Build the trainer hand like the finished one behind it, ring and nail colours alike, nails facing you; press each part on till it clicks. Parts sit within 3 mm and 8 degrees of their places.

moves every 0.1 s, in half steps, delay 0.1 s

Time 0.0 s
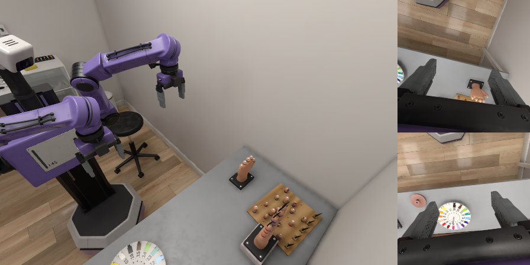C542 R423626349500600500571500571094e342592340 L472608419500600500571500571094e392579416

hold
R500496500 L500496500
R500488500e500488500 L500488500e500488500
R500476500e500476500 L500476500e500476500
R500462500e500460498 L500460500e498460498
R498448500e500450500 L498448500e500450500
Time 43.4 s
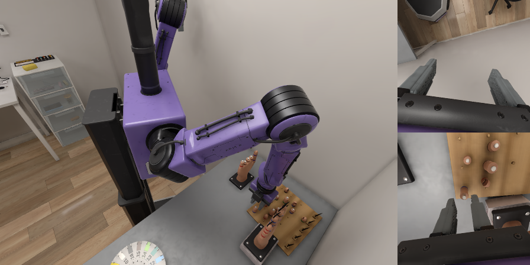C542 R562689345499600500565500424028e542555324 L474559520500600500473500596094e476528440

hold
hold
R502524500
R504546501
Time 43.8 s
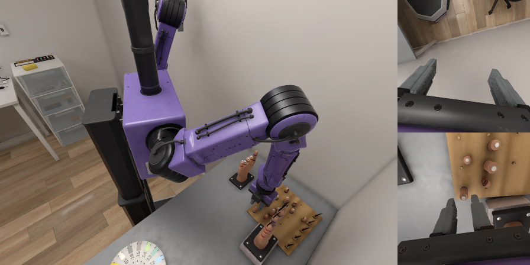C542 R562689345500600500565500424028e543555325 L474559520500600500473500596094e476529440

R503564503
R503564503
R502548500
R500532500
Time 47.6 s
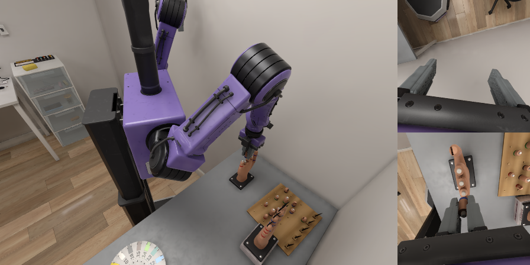C542 R554657386500600500565500424016e528540336 L474559520500600500473500596094e476528440

hold
R500516498
R502532500
R500540500
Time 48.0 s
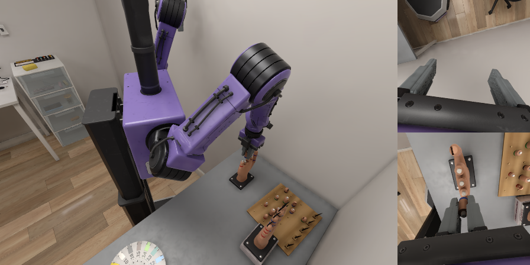C542 R554658386500600500565500424016e529540336 L474559520500600500473500596094e476528440

R500538500
R500528500
R500524500
R500518500
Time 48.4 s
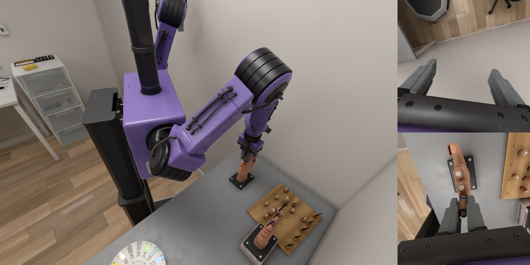C542 R554664387500600500565500424016e531543339 L474559520500600500473500596094e476528440

R500516498
R498512498
hold
hold
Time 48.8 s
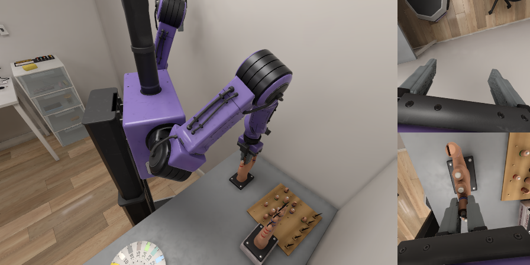C542 R554666386500600500565500424016e532544340 L474559520500600500473500596094e476528440

hold
R498512498
R497518495
R497522495
R495524493
R495524493
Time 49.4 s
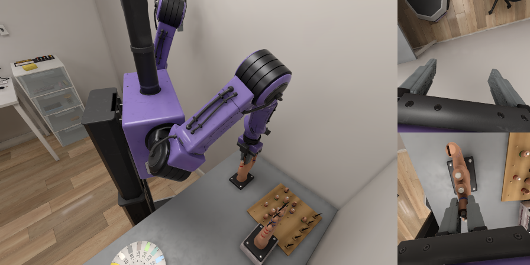C542 R554666387500600500565500424016e532544341 L474559520500600500473500596094e476528440

R495522493
R497514495e499504512
R498506498
R498500498
R500498500
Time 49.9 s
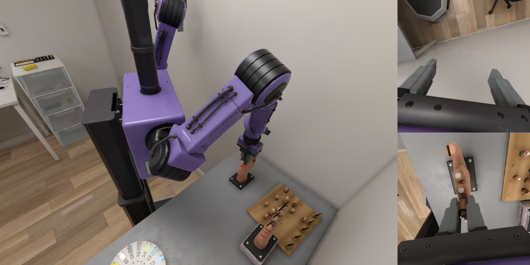C542 R554666387500600500565500424016e532544341 L474560520500600500473500596094e476528440

hold
R500496500
hold
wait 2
R500500500
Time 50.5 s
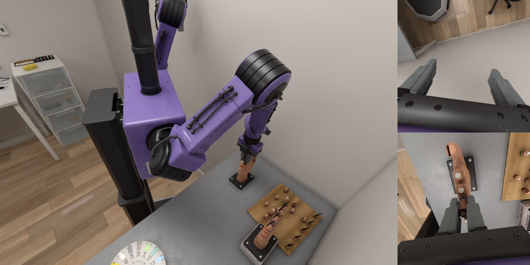C542 R554666387500600500565500424016e532544341 L474559520500600500473500596094e476528440

hold
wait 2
R500500500500500500513
hold
hold
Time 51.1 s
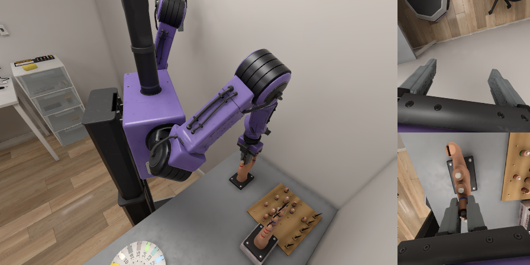C542 R554666387500600500565500424016e532544341 L474559520500600500473500596094e476528440

hold
R498492500
R498472500
R500444498
R504414493500498500500
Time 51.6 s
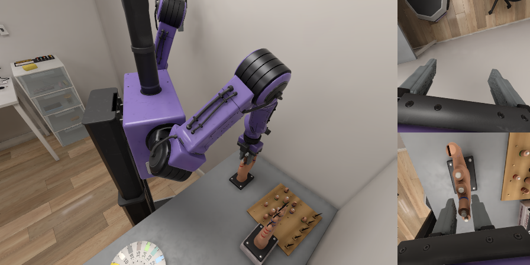C542 R554665387500600500565500424029e531543341 L474559520500600500473500596094e476528440

R516408473500496500500
R537436435500492500500e477476421
R556480400500488500500e498498420
R569530378500486500500e519518426
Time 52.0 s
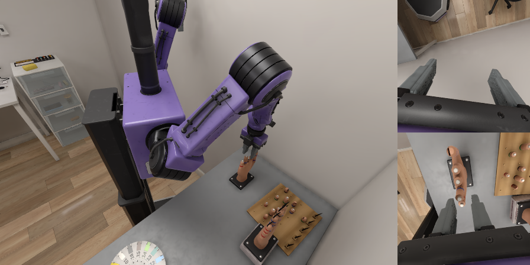C542 R556652383500600500566500425029e527538331 L474559520500600500473500596094e476528440

R574566373500488500500e537536437
R571590377500488500500e548550450
R568604382498490500500
R563614387498488500500
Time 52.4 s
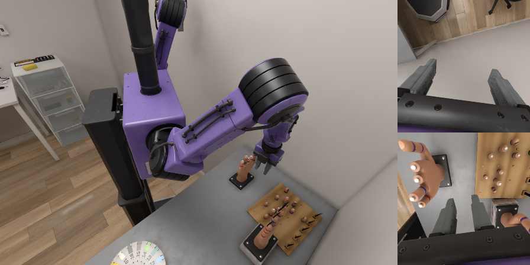C542 R567659365500600501571501430029e531542320 L474559520500600500473500596094e476528440

R559616394498490500500
R550614409498490500500
R541602429500492498500
R528586451500494498500
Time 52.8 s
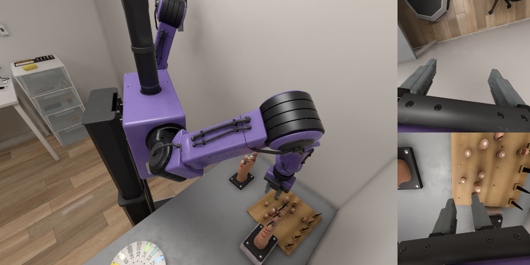C542 R576676348499600500575501434029e540554314 L474559520500600500473500596094e476528440

R517564471500496498500
R507538485
hold
hold
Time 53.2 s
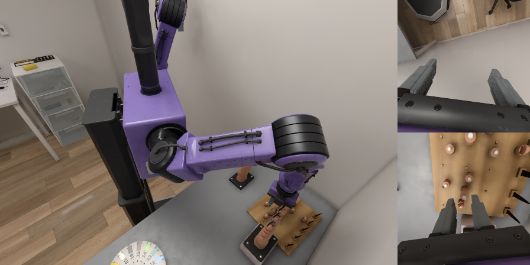C542 R580688341499600500577501436029e545563312 L474559520500600500473500596094e476528440

R500502500e502498511
hold
hold
hold
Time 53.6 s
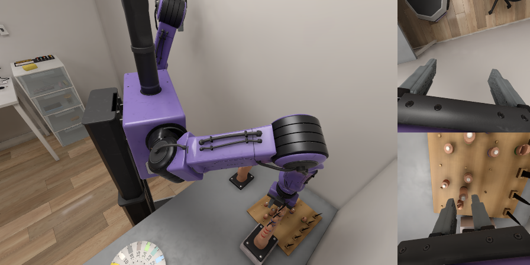C542 R580689341500600500577500437029e545563313 L474559520500600500473500596094e476528440

R502524502
R502548502
R502566502
R502568502
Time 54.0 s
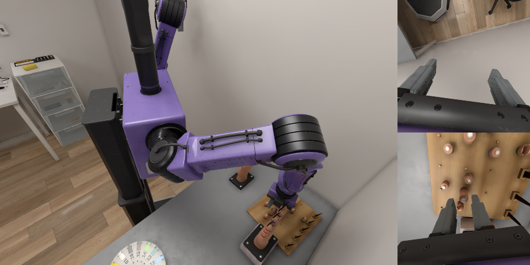C542 R580691341500600500577500436029e546565314 L474559520500600500473500596094e476528440

R502552500
R500536500
hold
hold
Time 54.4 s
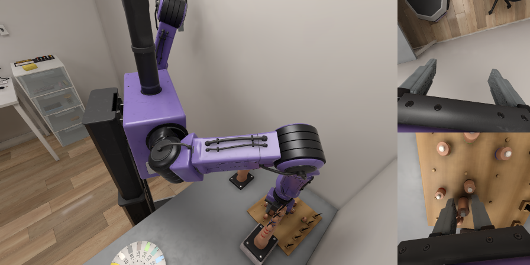C542 R581701342500600500577500437029e550572316 L474559520500600500473500596094e476528440

hold
R500500500500500500471
hold
hold
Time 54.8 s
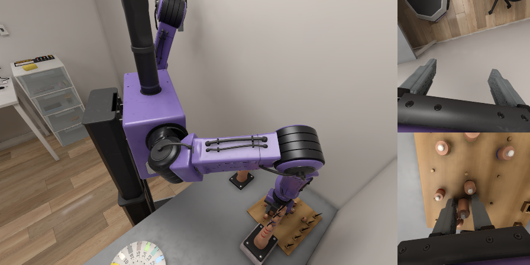C542 R580702342500600500577500437024e550573316 L474559520500600500473500596094e476528440

hold
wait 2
R500482502
R499460504
R492434517500502500500
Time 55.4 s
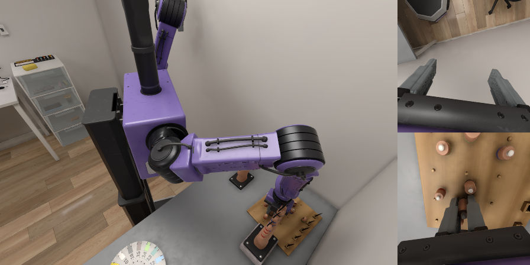C542 R580701342500600500577500437017e550572316 L474559520500600500473500596094e476528440

R484416533500504500500e471432510
R473400555500508500500
R467390574500508500500
R460388587500508502500
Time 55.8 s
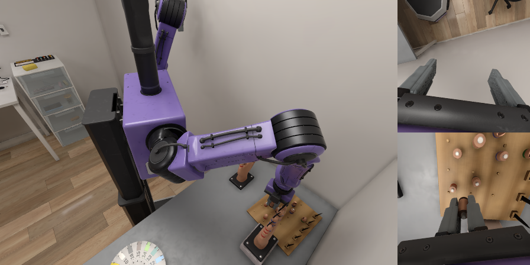C542 R578688347500600501576500435017e546563316 L474559520500600500473500596094e476528440

R456390595500508502500
R453394596500508502500
R453396600500510500500e452436540
R452400604500510500500e451442542
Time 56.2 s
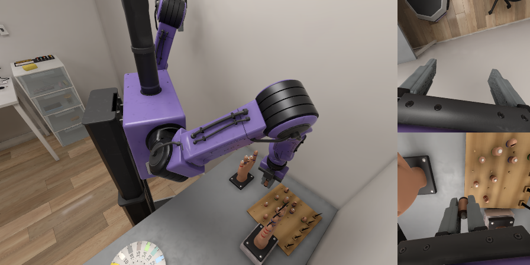C542 R571670362500600500573500431017e539551321 L474559520500600500473500596094e476529440

R451404608500510500500e454448547
R448412611500510502500e459460546
R450426610500510502500e466470550
R458460593500510502500
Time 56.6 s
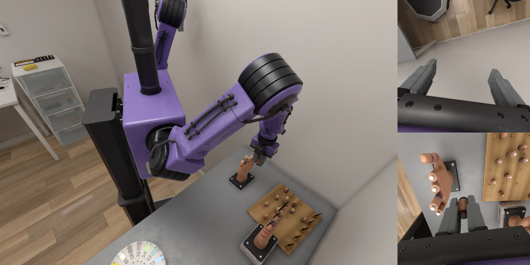C542 R564655379500600500569500427017e531542328 L474559520500600500473500596094e476528440

R467496572500508500500
R480522545502506500500
R489534522
R496526507
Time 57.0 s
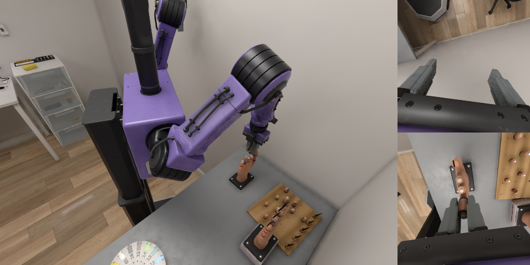C542 R559654390500600500565500424017e529541336 L474559520500600500473500596094e476528440

R500516500
hold
hold
hold
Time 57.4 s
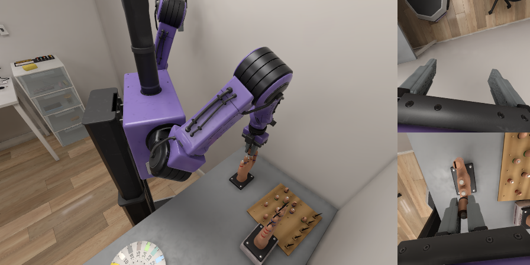C542 R558656390500600500565500424017e530542338 L474559520500600500473500596094e476528440

hold
R502516500
R502532502
R502540502
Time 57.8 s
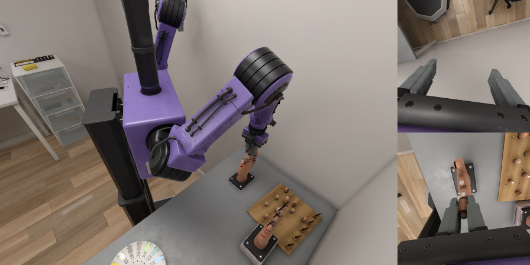C542 R559657390500600500565500424017e531542338 L474559520500600500473500596094e476528440

R502536502
R500528500
R500522500
R498520498
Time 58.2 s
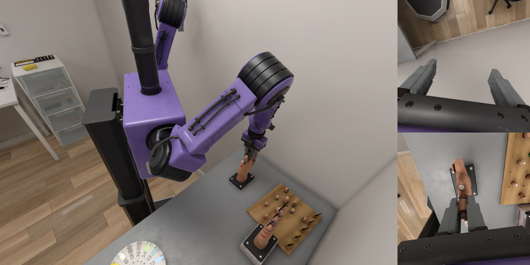C542 R559663391500600500565500424017e533545340 L474559520500600500473500596094e476528440

R498516498
R500512498
hold
hold
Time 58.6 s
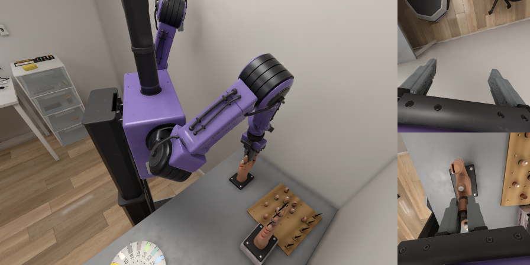C542 R559665390500600500565500424017e534546341 L474559520500600500473500596094e476528440

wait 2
R498512498
R497518497e501504515
R497522495
R495524495
hold
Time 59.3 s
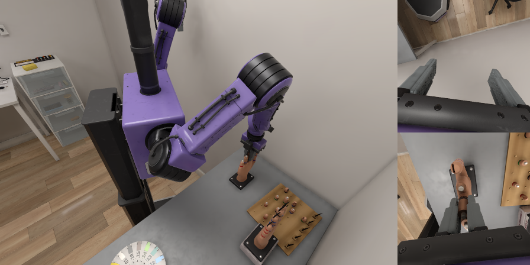C542 R559665390501600501565500424017e534546342 L474559520500600500473500596094e476528440

hold
R497514497
R498506498
R500500500
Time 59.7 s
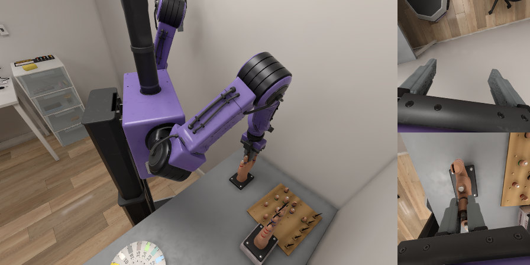C542 R559665390501600501565500424017e534546342 L474559520500600500473500596094e476528440

R500498500
hold
hold
hold
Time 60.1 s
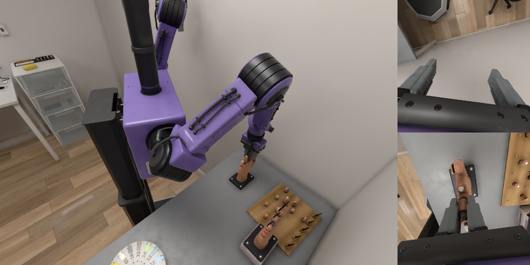C542 R559665390500600500565500424017e534546342 L474559520500600500473500596094e476528440

hold
R500496500500500500513
hold
hold
hold
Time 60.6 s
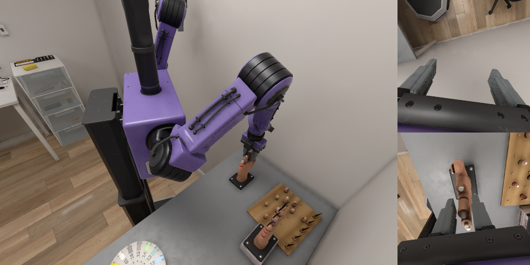C542 R559665391500600500565500424030e534546342 L474559520500600500473500596094e476528440

R500490500
R500472500
R498446498
R496420491500504500500
R509416471500510500500
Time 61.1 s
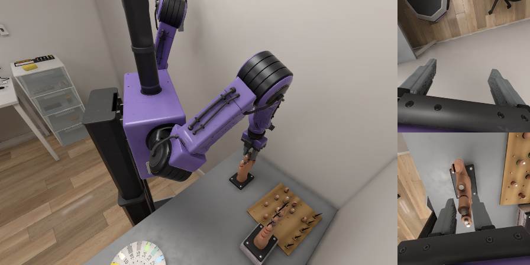C542 R559662390500600500565500424030e532544340 L474559520500600500473500596094e476528440

R534432440500522500500e473470440
R565470414500532502500e493490443
R591510406500536502500
R605544407500536502500
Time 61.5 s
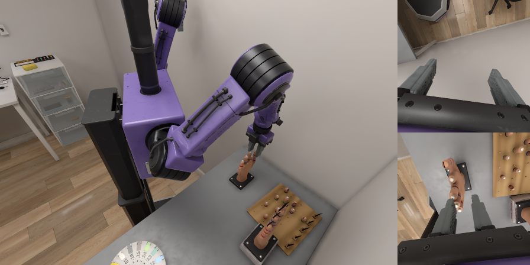C542 R562650384500600501558500419030e528539331 L474559520500600500473500596094e476528440

R610568414498532500500
R610582421498532500500
R607590426498530498500
R604598431498530498500
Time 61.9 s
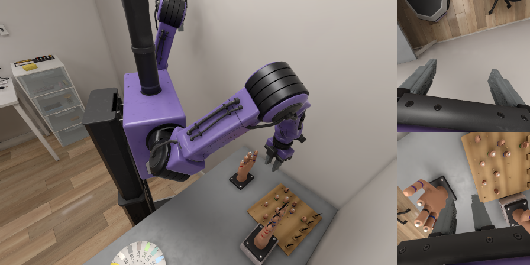C542 R579658370499600500542501409030e535546326 L474559520500600500473500596094e476528440

R599606436498528498500e563594502
R586610446498526498500e558596507
R569610456500524498500e549594511
R547598472500520498500
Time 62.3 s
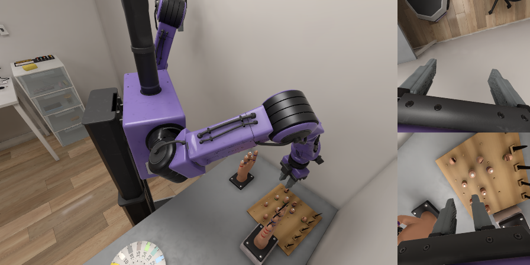C542 R594674359499600500527500404030e545560326 L474559520500600500473500596094e476528440

R526582485
R512558494
R502534498
hold
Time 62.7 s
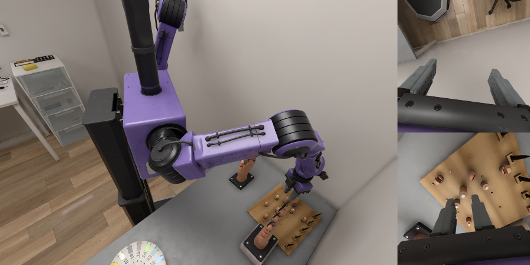C542 R600688356499600500519500402030e551572327 L474559520500600500473500596094e476529440

hold
hold
hold
R502522502
R502546502
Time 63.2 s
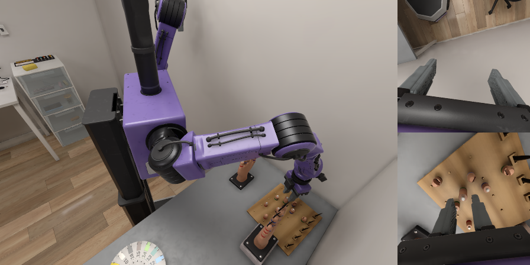C542 R601690356500600500519500402030e551573327 L474559520500600500473500596094e476529440

R502562502
R502564500
R502548500
R500532500
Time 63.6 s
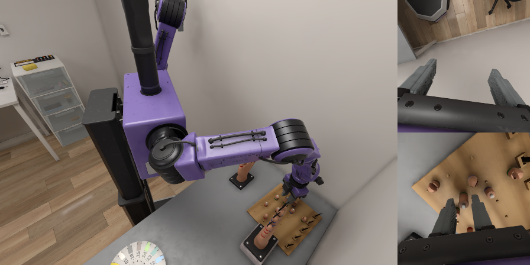C542 R601697356500600500519500402030e553579329 L474559520500600500473500596094e476529440

R500516500
hold
hold
R500502500500500500470
